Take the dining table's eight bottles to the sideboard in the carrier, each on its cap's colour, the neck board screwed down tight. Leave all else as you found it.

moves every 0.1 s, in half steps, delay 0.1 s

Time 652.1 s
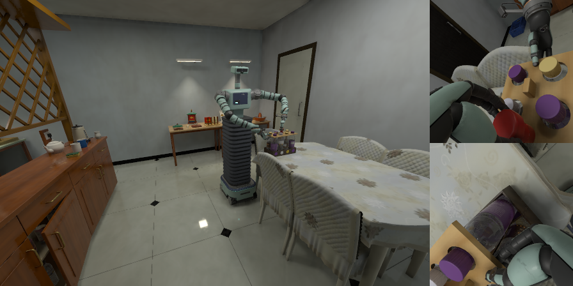C519 R636620644595500532500600500002t513531605i519545606m503547605e532564656 L668606655500600500546499589034t513484604i520438605m505438605e696533740

L499496501499600501500
L497496500499604501500
Rt505527487i497478489m501492496 L497496500500606500500t499482496m500509498
L496496501501606499500
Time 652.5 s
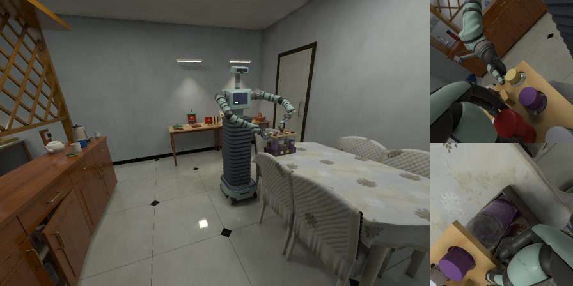C519 R636620644595500532500600500002t513531605i519545606m503547605e532564656 L668606655500600499594501533033t514484604i520438605m505438605e692539731

L496496501501606499500
L496496501500606497500
L496496501500604497500
L496496501500604497500
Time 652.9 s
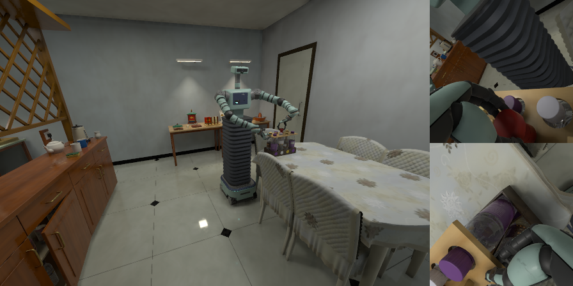C519 R636620644595500532500600500002t513531605i518545606m504546605e532564656 L668606655499600499585500447034t513484605i520438605m505438605e681541710

L496496501500606497500
L496496501500606497500e464488451
L497494500502602496500
L497494500502570496500
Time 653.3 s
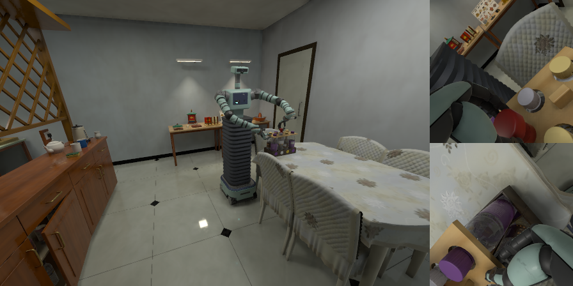C519 R636620644595500532500600500002t513531605i518545606m504546605e532564656 L668606655499600499531499405034t513484605i520438605m505438605e676540702

L496496501500528497500
hold
hold
L497494500499498499500t498485497i499508499m500508498
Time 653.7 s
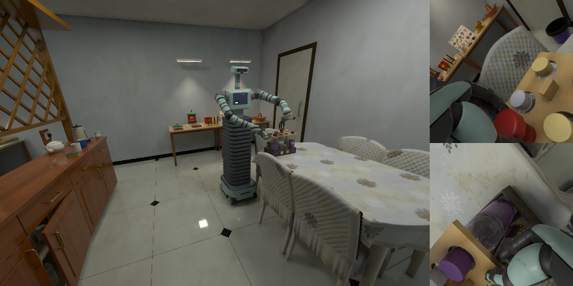C519 R636620644595500532500600500002t513531605i518545606m504546605e531564656 L668606655499600500510500401034t513484605i520438605m505438605e674540700

L496494501499494499500t499494499i500503500m500503499
L496496501500494497500t500501500i500499500m500499500
L497496500501486499500
L496496501500452500500t500501500i500498500m500498500
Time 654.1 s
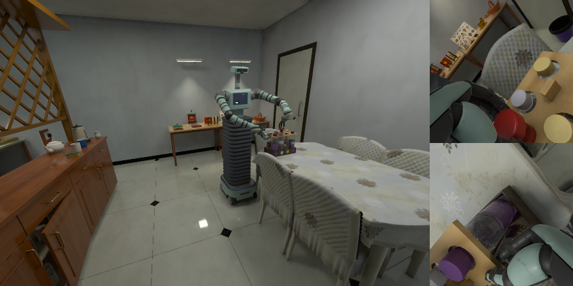C519 R636620644595500532500600500002t513531605i518545606m504546605e531564656 L668606655499600500515500401036t513486605i521437605m506436606e674540700

L496496501499418499500t500502500i500498500m500498500
L499496501500402500500t501505500i500496500m500495500
L501496504500398500500t500505500i499495500m500495500
L501496504500398500500
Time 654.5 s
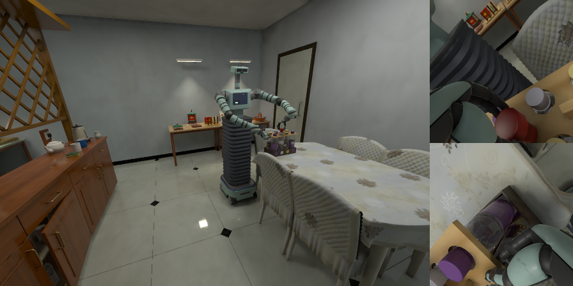C519 R635620644595500532500600500002t513531605i518545606m504546605e532564656 L668605655500600499570500429043t513489605i521433605m506433606e677540704

L498496504500398500500
L497496503500398500500e544496575
L499496501499398501500
L499498501499398501500
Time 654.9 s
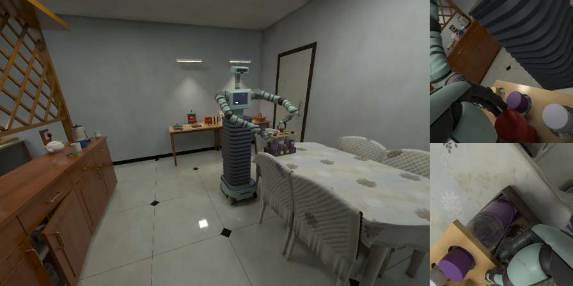C519 R636620644595500532500600500002t513531605i518545606m504546605e532564656 L668605655501600500600499499048t513491605i520431605m506430606e687540718

L497498503499398501500
L498498504500398500500e527466566
L498496504500400500500
L497496503499410501500
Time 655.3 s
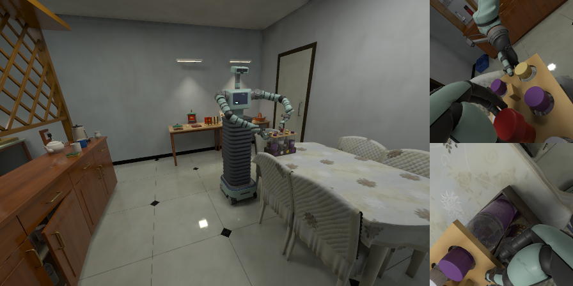C519 R636620644595500532500600500002t513531605i518545606m504546605e532564656 L669606655501600501572499570048t513491605i520430605m506430606e694535735

L494496503499420501500e507478516
L491496503499422501500e499524525
L493498501500414500500e492560530
L499496501499404499500
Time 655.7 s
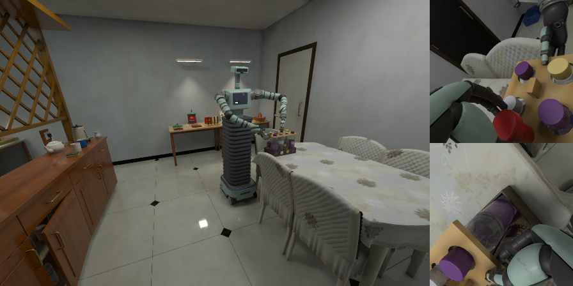C519 R635620644595500532500600500002t513531605i518545606m504546605e532564657 L668606655499600501507499600048t513491605i520430605m506430606e695535742

L501494499499398499500
L501494499499396499500
L497496500500396497500
L497498500500398497500t500495500i500504500m500504500
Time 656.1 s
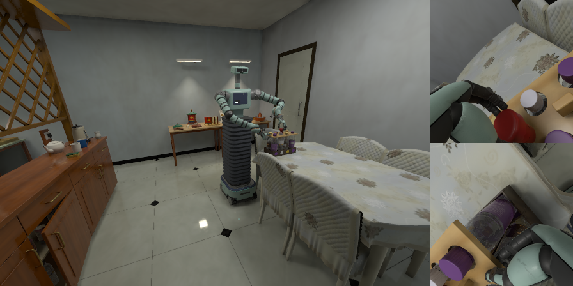C519 R635620644595500532500600500002t513531605i518545606m504546605e532564657 L668605655498600500443499582048t513491605i520430605m506430606e692546740

L499498501501398499500t500494500i500505500m500505500
L497496503501410499500i500505500m500505500
L497496503502450496500t500495500i500505500m500506500
L497496503503482497500t500496500i500505500m500506500
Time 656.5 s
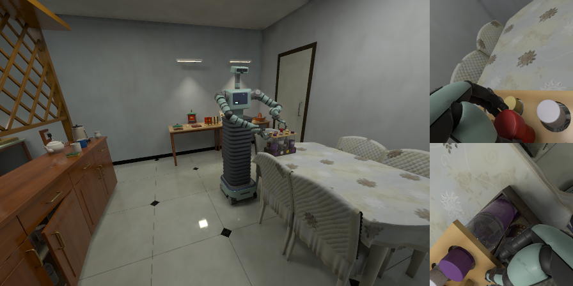C519 R635620644595500532500600500002t513531605i518545606m504546605e532564657 L668605655499600499403500526038t513486605i520436605m506436606e681560728

Lt500501500i500505500m500501500
L497498503501512499500t500498500i500501500m500502499
L497498503500552500500t500490498i499503499m500505498
L497496503500588500500t501482496i499507498m499509497e548448551
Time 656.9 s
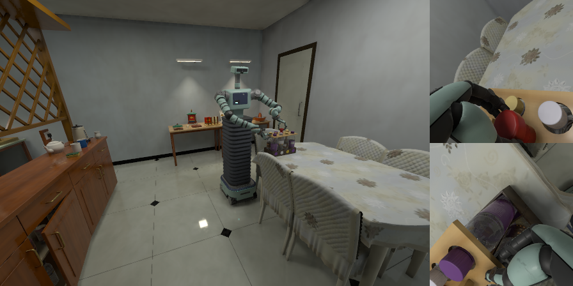C519 R635620644595500532500600500002t513531605i518545606m504546605e532564657 L668606655500600500405500532036t513486605i520437606m506437606e681560728

L497496503500602500500t501481495i499508498m499509497
L497496503500604500500i499509498m500510497
L497496503499606499500t500482496
L497496503499604501500
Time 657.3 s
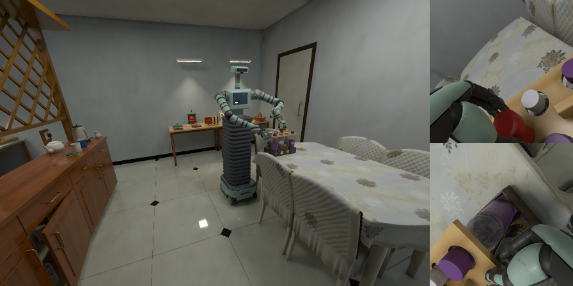C519 R635620644595500532500600500002t513531605i518545606m504546605e532564657 L668606655500600500464500593033t514484604i520438605m505437605e692545742

L497496503500596503500
L497496503500590500500e516430482
L499496501500584500500
L501496501500578500500
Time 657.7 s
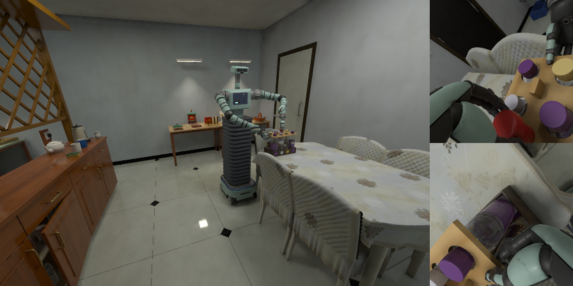C519 R636620644595500532500600500002t513531605i518545606m504546605e532564657 L668606655500600501525499597033t513484604i520438605m505437605e696534742

L500496500500578500500e493518481
L500496500499590501500
L499496501499600501500
L497496500499604501500
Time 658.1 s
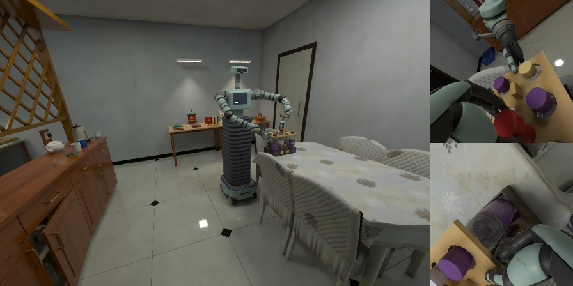C519 R635620644595500532500600500002t513531605i518545606m504546605e532564656 L668606655501600500578500562033t514484604i520438605m506438605e695535736

L497496500501606501500t498482496
L497494500501606499500
L496494501501604499500
L496496501501604499500
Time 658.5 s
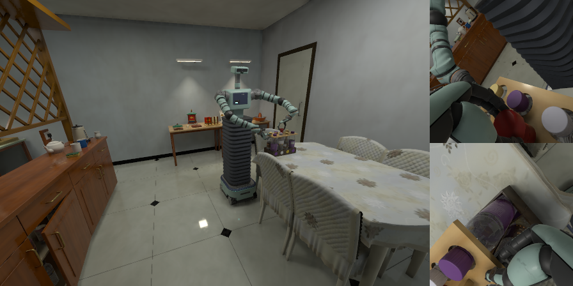C519 R636620644595500532500600500002t513531605i518545606m504546605e532564656 L668606655499600499598500478034t514484604i520438605m506438605e686541716

L496494501500606497500e450494418
L496494501500606497500
L494494500501606499500
L494494500501606499500
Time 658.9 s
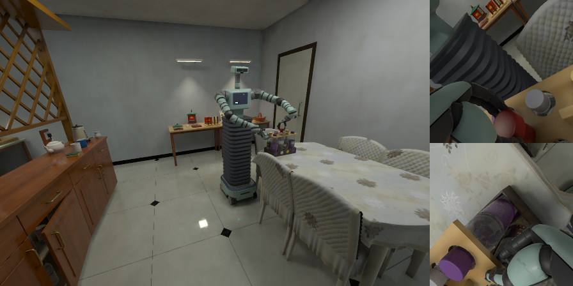C519 R635620644595500532500600500002t513531605i518545606m504546605e532564657 L668606655499600499560500420034t514484604i520438605m506438605e678540705

L496494501500594497500
Ri498477488m500493497 L496494501500556497500
hold
L496494501500504500500
